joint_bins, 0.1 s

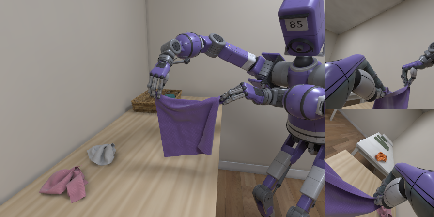R joints 153 31 -135 58 -32 41 139, 714 -203 1119, 25 -2 -97, 71 68 17, 0, tips 13 39 125, 21 48 125, 4 50 125, -12 47 121. L joints 116 33 -99 135 -15 -85 140, 510 -47 1116, 67 -66 -35, -68 -36 -64, 0, tips 10 -37 124, 18 -45 123, 5 -50 126, -13 -47 122. Torso joints 394. Base. Camera 1100 542 1333, -46 -84 -30, -87 49 -3

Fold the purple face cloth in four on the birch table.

129 131 130 132 124 128 130 0 128 128 128 128 128 128 128 128 128 128 128 128 123 123 133 128 132 118 136 1 128 128 128 128 128 128 128 128 128 128 128 128 128 128 128 128
